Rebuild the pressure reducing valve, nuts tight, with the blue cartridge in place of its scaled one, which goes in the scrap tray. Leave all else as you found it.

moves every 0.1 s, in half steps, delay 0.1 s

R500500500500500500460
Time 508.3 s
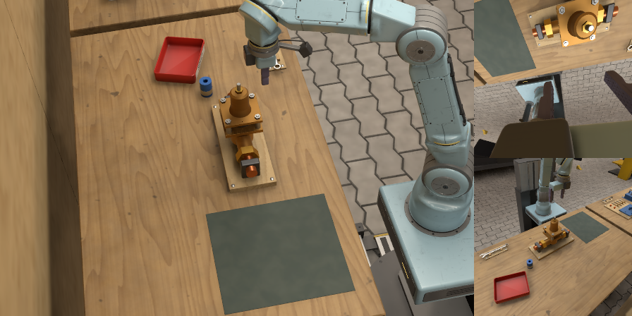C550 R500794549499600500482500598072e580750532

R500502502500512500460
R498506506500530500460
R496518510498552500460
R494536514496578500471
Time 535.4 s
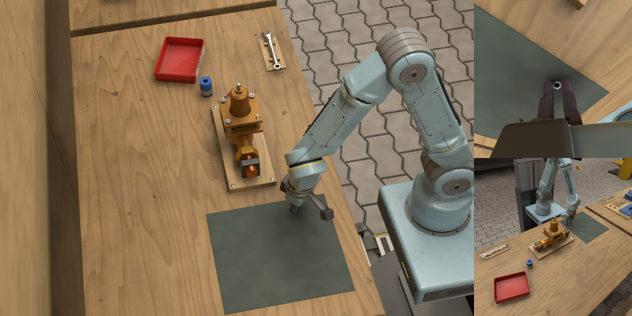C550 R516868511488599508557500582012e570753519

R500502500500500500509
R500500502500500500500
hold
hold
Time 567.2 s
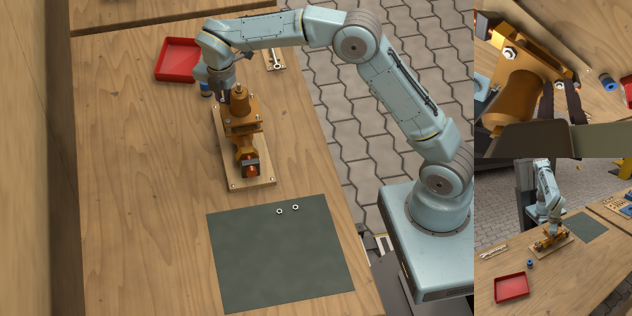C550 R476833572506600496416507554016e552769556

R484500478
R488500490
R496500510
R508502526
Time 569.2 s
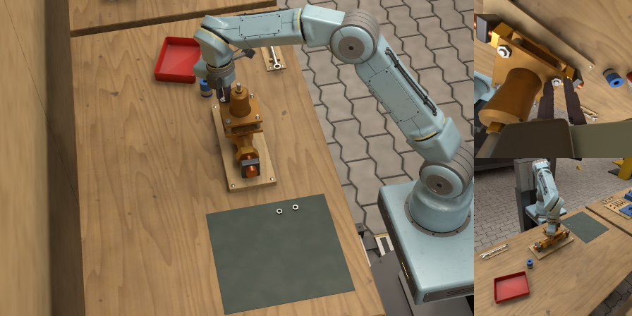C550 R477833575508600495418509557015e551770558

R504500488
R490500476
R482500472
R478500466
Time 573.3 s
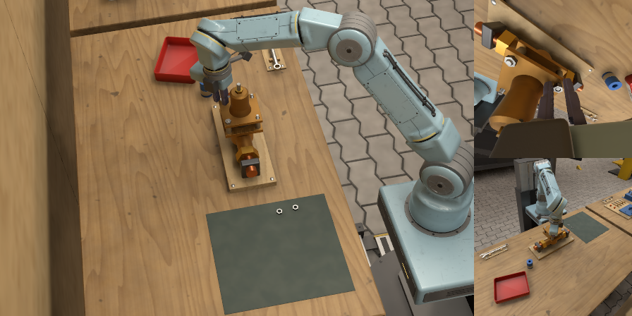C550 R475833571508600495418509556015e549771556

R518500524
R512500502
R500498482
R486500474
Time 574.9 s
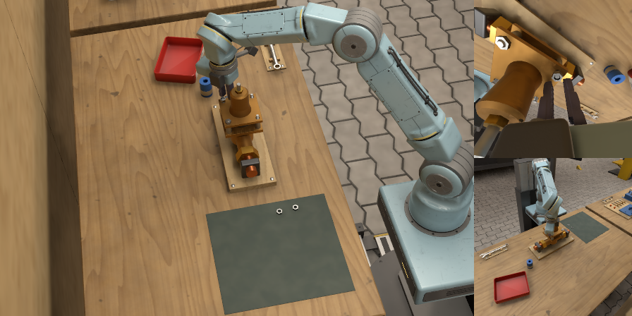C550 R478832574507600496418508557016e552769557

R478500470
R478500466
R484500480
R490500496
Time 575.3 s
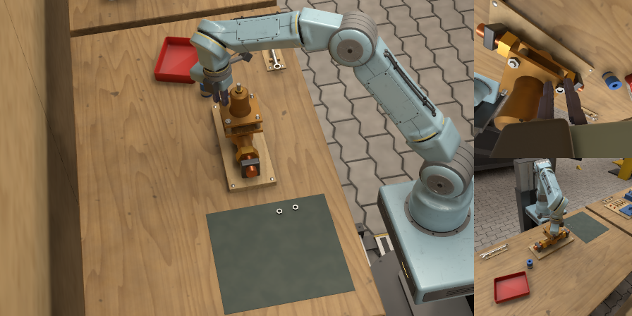C550 R474832569507600496418509557015e550770555

R500500516
R512500528
R520500532
R522500534
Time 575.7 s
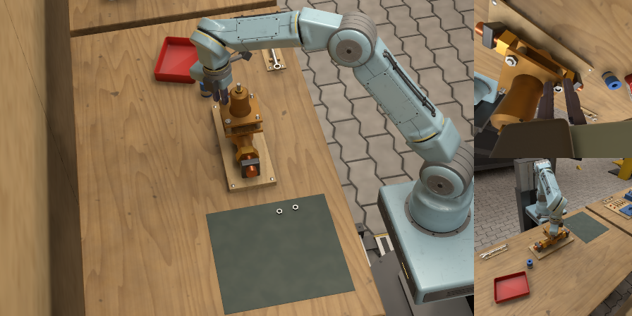C550 R476832572507600495418509556015e550770556

R518500522
R512500502
R498498482
R486500474
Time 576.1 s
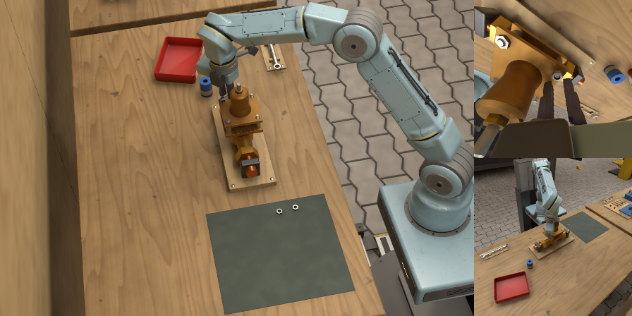C550 R478832574507600495418509557016e552769556

R478500468
R478500464
R484500480
R492500498
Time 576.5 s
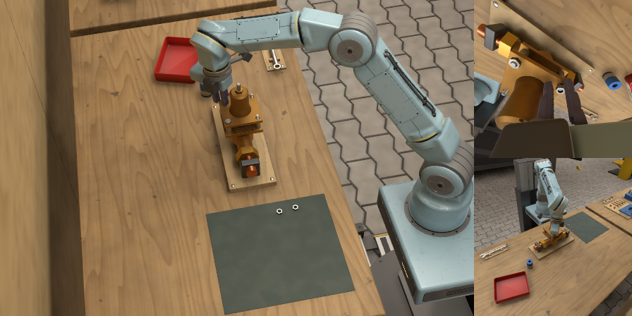C550 R474832569507600495418509557015e549771554

R502500518
R510500528
R518500532
R520500534
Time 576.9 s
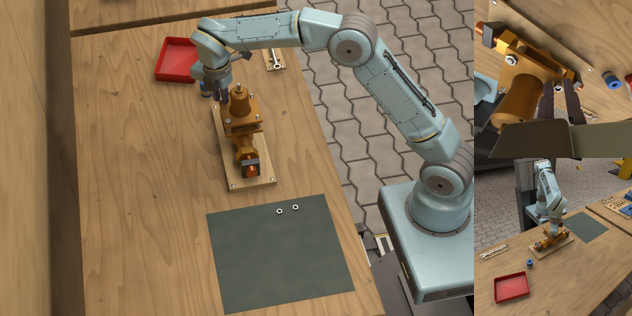C550 R476832572508600495418509556015e550770556

R512500522
R504500500
hold
hold
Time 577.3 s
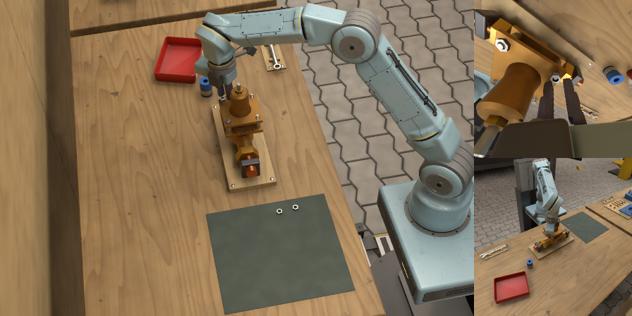C550 R477832575507600495418509557015e551770557

hold
hold
R502500498
R504500494
R498500486
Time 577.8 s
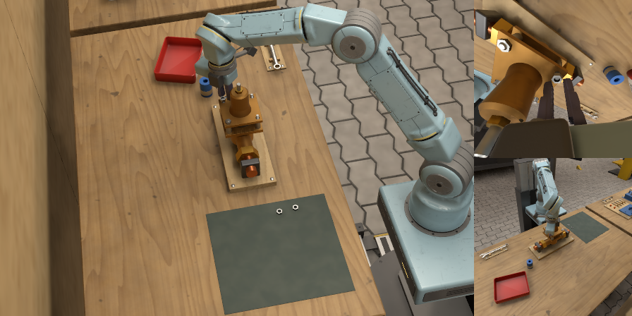C550 R478832574507600495418509557015e552769556

R490500480
R482500470
R480500468
R484500482
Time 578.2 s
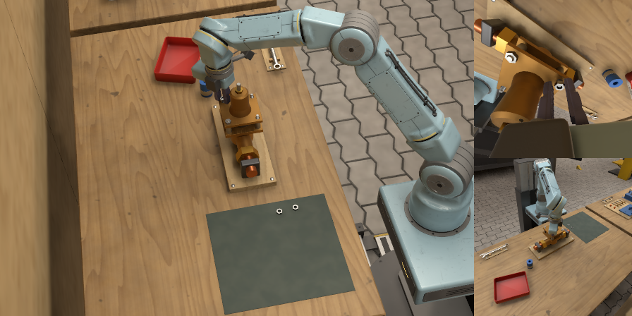C550 R474832570507600496418508557016e550770555

R490500498
R502500518
R512500528
R520498532
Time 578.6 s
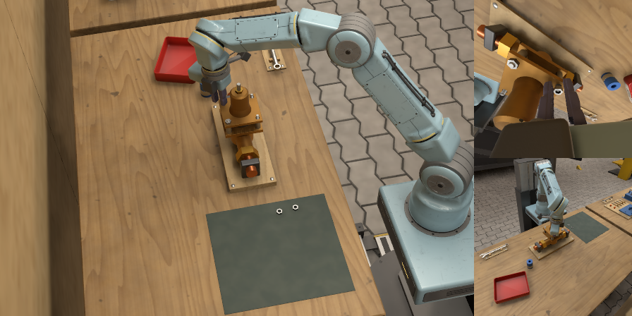C550 R474832571508600495418509557015e549771555

R520500534e518494518
R512500520
R504500502
hold
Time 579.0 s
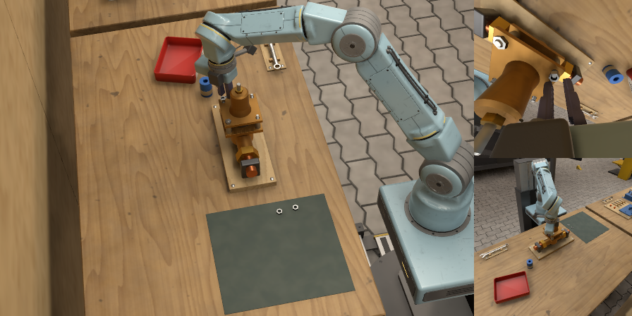C550 R477832575507600495418509557015e552770558

hold
R500500500
hold
hold
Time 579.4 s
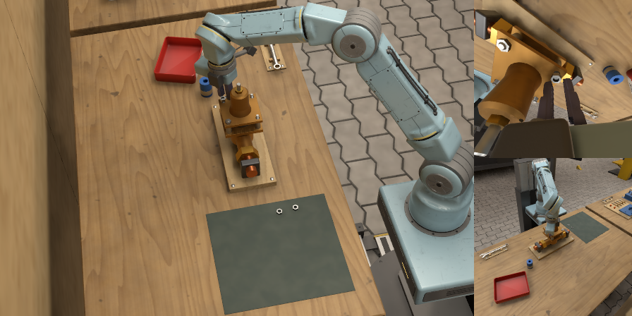C550 R477832575507600495418509557015e552770557

R502500498
R504500494
R498500488
R490500480
R482500470
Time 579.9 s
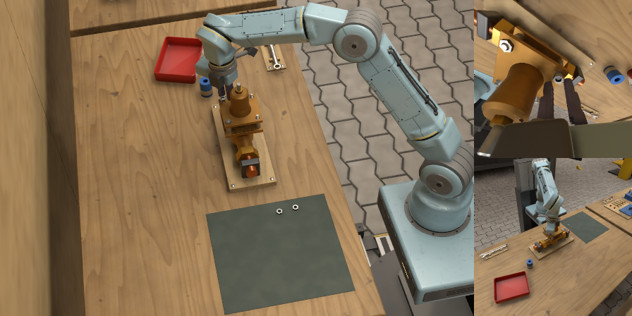C550 R477832574507600496418508557016e551769556

R480500468
R488500482
R496500500
R500500508
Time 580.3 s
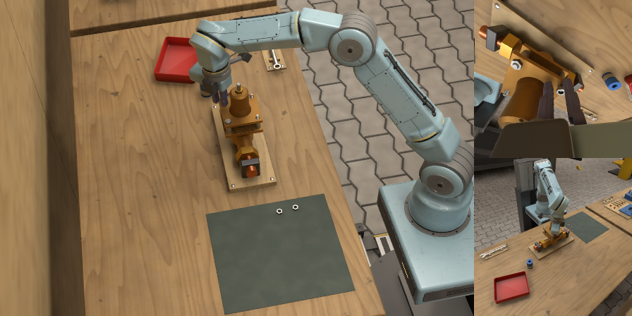C550 R474832569507600496418508557015e549771555

hold
hold
hold
R500500500500500500503
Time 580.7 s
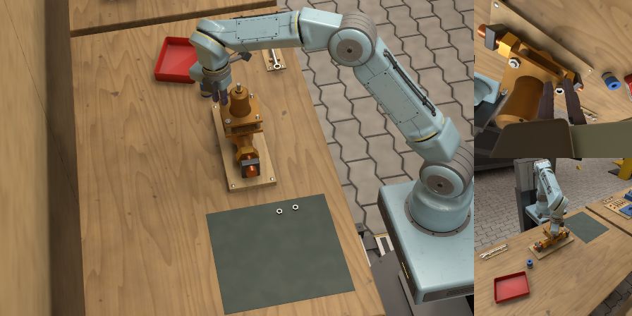C550 R474832570507600495418509557015e549771555

R502500500500504502500
R508500506504522504500
R510500512510544508500
R504500508510568504500
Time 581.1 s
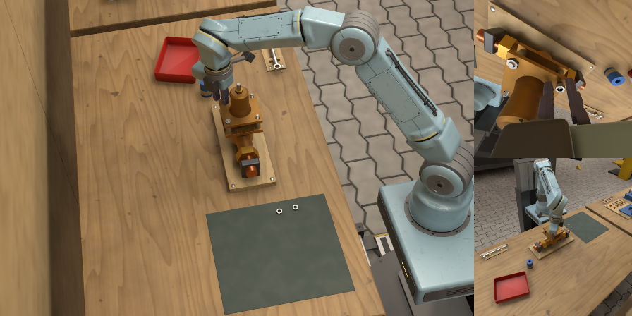C550 R475832571505600497425506566018e551769555

R498500500506586500500
R492500496504592500500
R494500496504594500500
R492500498504596502500
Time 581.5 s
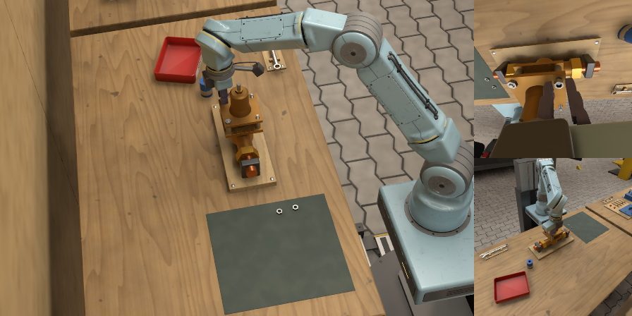C550 R474832571502600499489501599018e551767550

R492500500504596502500
R494500504502594502500
R494502504502586502490
R498500504500554500500
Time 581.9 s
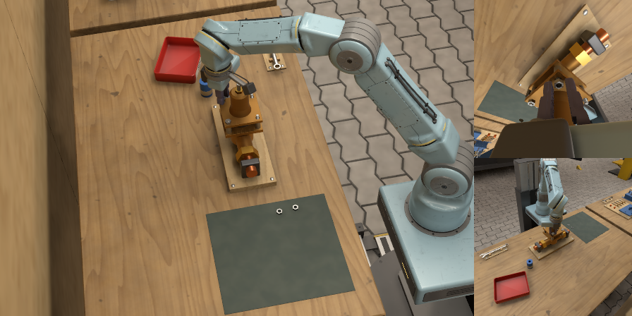C550 R473832571500600500549500587018e549767546

R502500502500512500500
R502500500498458500500
R504500498498414498500
R506500498498396498500
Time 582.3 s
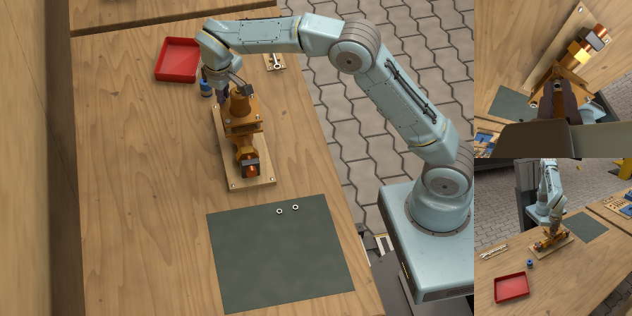C550 R473832572500600500543500590012e549767546

R506500500496396498490
R506500500496398498500
R506500502496398500500e510502530
R504500504496396500500
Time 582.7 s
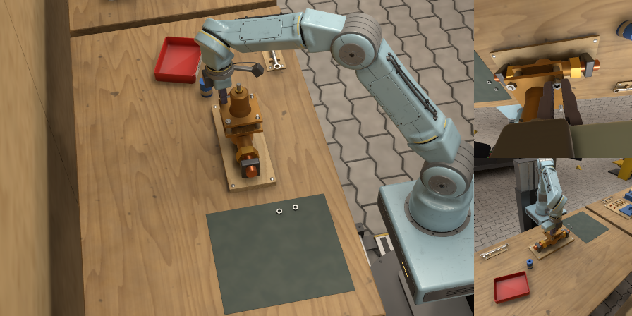C550 R475832572502600500457501590012e551768552

R504500504494396500500
R504500504494398502500
R502500506494398502500
R502500506494400502500
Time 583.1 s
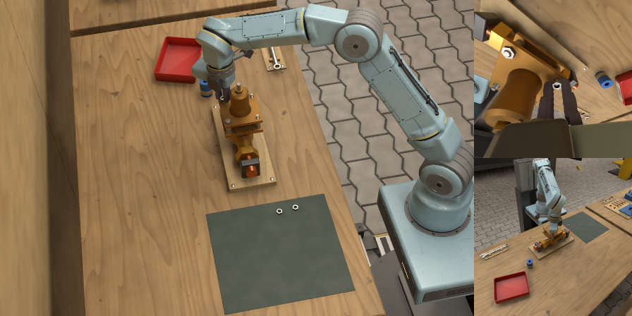C550 R475832573503600499406503533012e553769557

R500498506486406502500
R498498504478414500500
R498498504480426500500
R498498504488444500500
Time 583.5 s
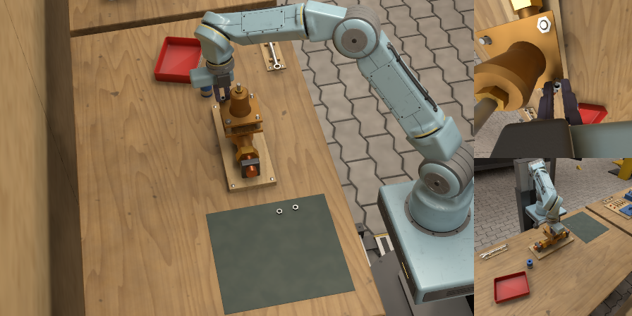C550 R475832574506599489405502468012e552773564

R498498502496460500500
R498498502500466502500
R498498502498466502500
R498498502498466500500e496510510
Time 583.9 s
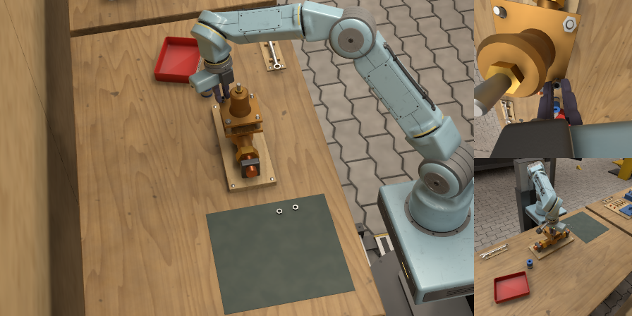C550 R475832574509599489418501442012e550774565

R498498502500468500500e500516526
R498498502500480502500
hold
hold
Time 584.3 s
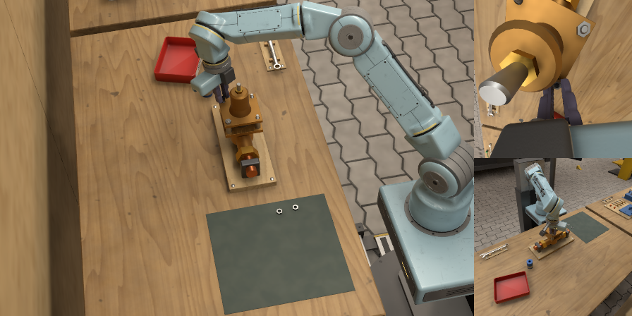C550 R475832574510599491429501430012e550776569

R500498502508500508510
R502500502516508516507
R506500500516544510500
R506500496508582502500e512484486
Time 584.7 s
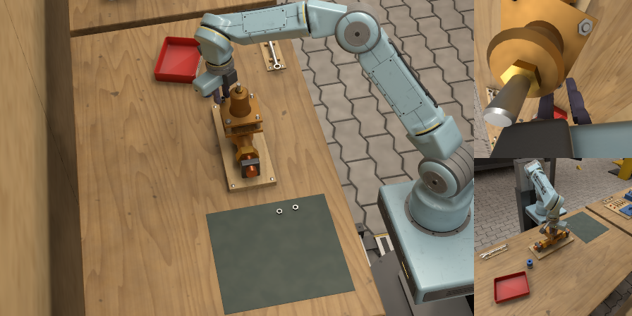C550 R475832575503600499419501441019e555772566

R504500494504600500500
R504500494504604498500
R500500490502602498500
R498502492502602498500
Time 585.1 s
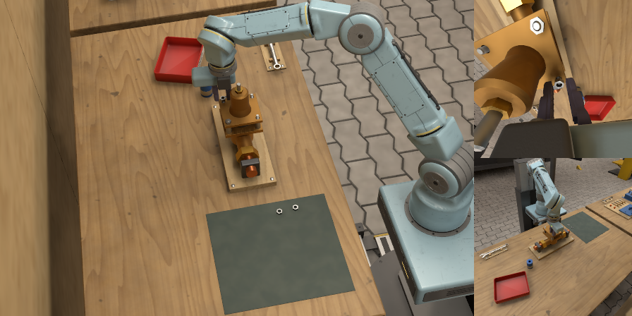C550 R476832573503600498401503513019e555770562

R498500492504602498500
R496498490504602498500
R496500492504602498500
R494500496504602500500e494498484
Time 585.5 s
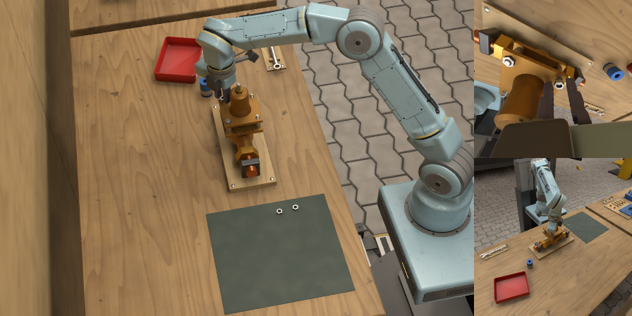C550 R475832571503600499439503579019e553768557

R492500496504602500500
R492500498504604500500
R492500498504602502500
R492500502504602502500
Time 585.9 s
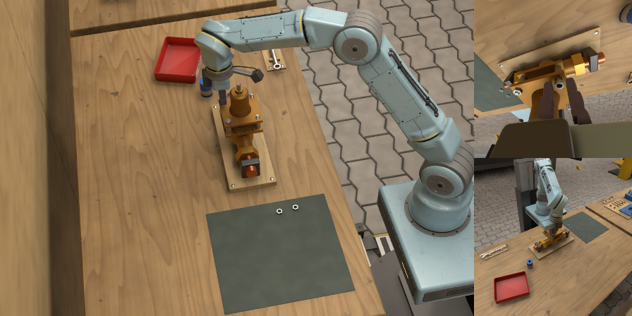C550 R474832571501600500512500599019e552768552

R494500504502604500500
R494502506502600500489
R498500506500564500500
R502500502500514500500
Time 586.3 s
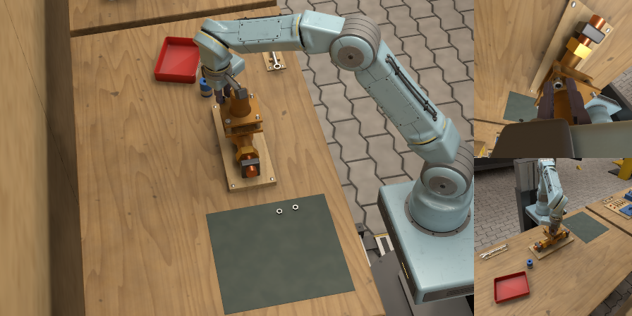C550 R473832572500600500569499572016e550768549

R504500500500460500500
R504500498500420500500
R506498498498402500500
R506498498496400498500e508504528
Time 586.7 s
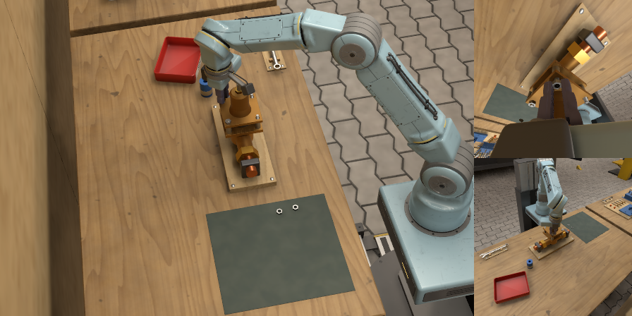C550 R473832572500600500529500596012e551768551

R506498500496400498500
R506498502496400498500
R504496502496400500500
R504498502496400500500
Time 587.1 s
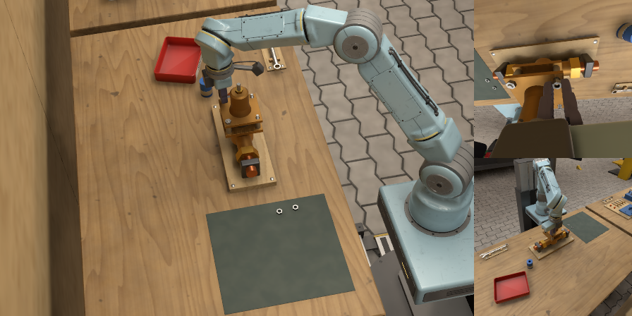C550 R475831572502600499454502589012e553769556

R504500504496402502500
R502500504496400502500
R502498506498400502500
R502498506498408502500
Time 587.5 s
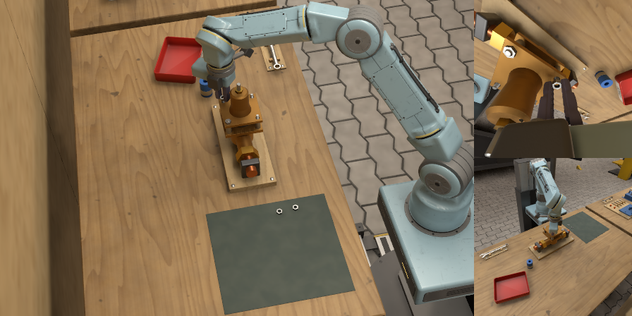C550 R475831573502600499406503533012e554770560

R502500502498442500500
R500500502
hold
hold
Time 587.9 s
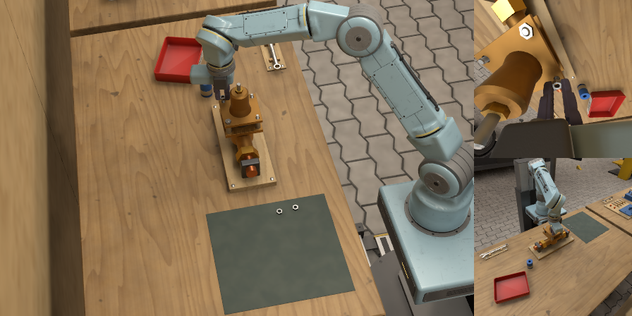C550 R475831573503600499400503508012e554770562

R500478498
R500450498
R502420498e506492492
R506402494
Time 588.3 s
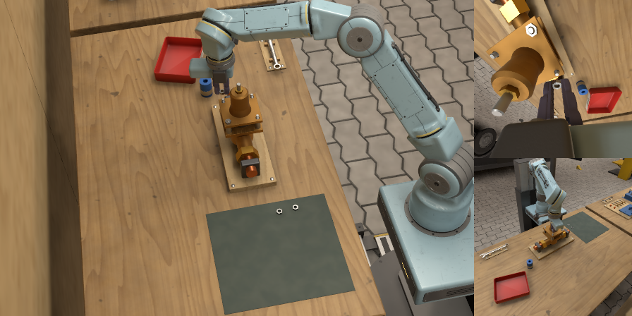C550 R475821573503600499400503508012e555769560

R520402480
R534420460500500500500
R552454440
R566494424
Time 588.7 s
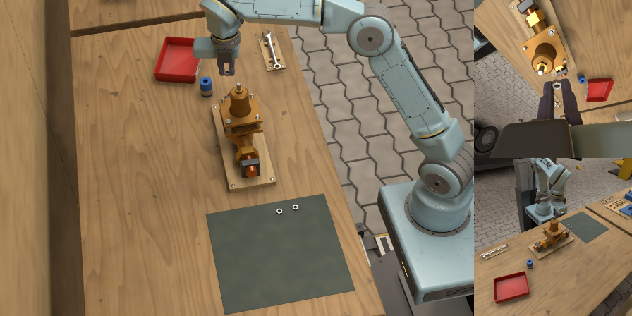C550 R483804565502600499400502508012e562762554

R572526418500500500500
R572542418500500502500
R572548420
R572550418
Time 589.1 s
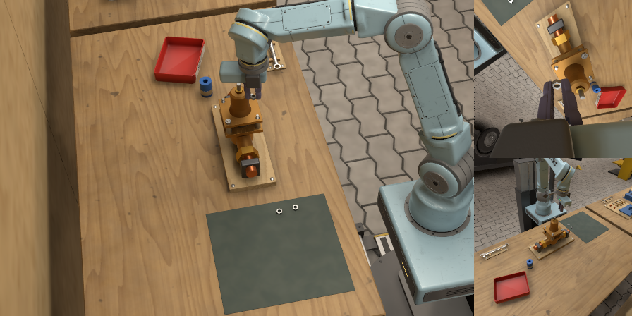C550 R497811549501600499400501508012e575753546

R572550418
R570550420500500500500
R570552422502500502500
R568558424
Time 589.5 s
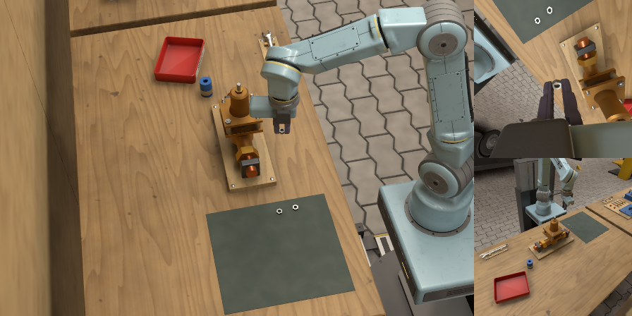C550 R515824530501600500400501509012e592747531

R562572430
R552584440
R540598454
R528608468
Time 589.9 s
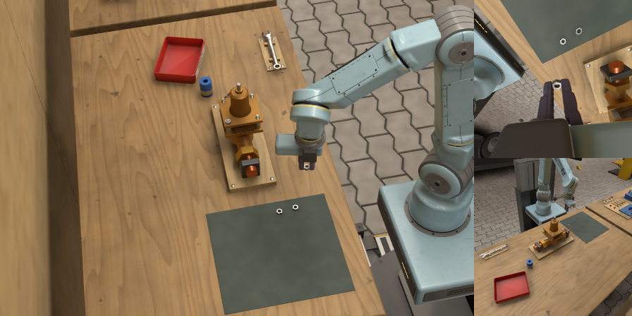C550 R527842516500600500400500509012e594746527

R516610482
R508602492e420522542
R502578498e432522532
R500554500e450518518
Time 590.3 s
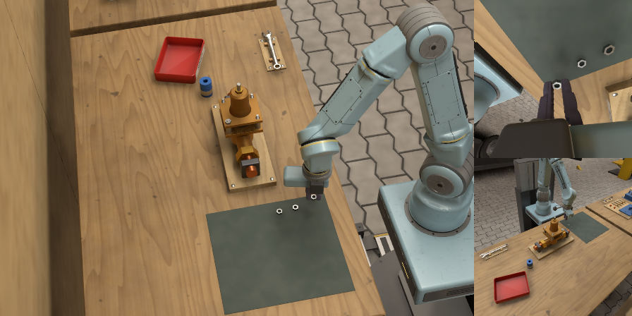C550 R529862514501600500400501508012e581749533

R500532500e470512506
R500520502e482508504
R500508500e492502502
hold
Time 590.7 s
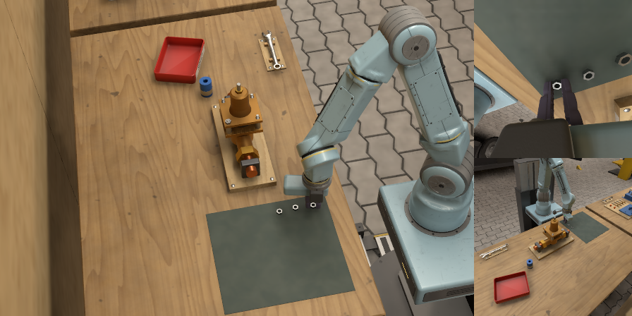C550 R529868514500600500400500509012e573752535

hold
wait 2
R500502500500500500510
R500502500500500500509
hold
